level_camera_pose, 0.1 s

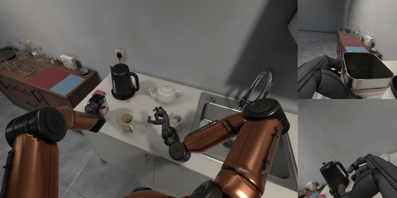R 8 540 425, -86 10 50, 49 -10 87, 19, tips 14 17 90, 14 60 91, 5 37 63, -9 34 55. L -305 650 563, 19 56 80, 97 -1 -22, 68, tips 13 5 105, 17 -75 106, 3 -76 106, -11 -75 102. Camera 777, 0 72 69, 100 0 0
R502635356414510550549490587019t500500500i500500500m500500500r500500500 L424662391519556580597499478068t500500500i500500500m500500500r500500500

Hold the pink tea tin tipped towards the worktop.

R490640359417525551550491586017i500498500 L420653388519556580597499478053t501456499i500527496m501516498r501506500
